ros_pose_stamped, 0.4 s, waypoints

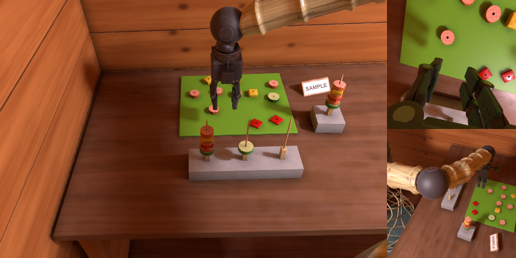R 763 -129 110, 0 0 -100, -36 -93 0, 43. Base. Camera 128 193 725, 66 -23 -72, -36 -93 -4
pose: {position: {x: 0.7634, y: -0.1293, z: 0.1097}, orientation: {x: -0.983, y: 0.184, z: 0.001, w: 0.002}}
gripper: {position: 0.0431}
base: {forward: 0.0000, left: 0.0000, turn_left: 0.000}

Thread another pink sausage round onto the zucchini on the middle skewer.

pose: {position: {x: 0.8365, y: -0.1276, z: 0.0807}, orientation: {x: -0.983, y: 0.184, z: -0.004, w: 0.002}}
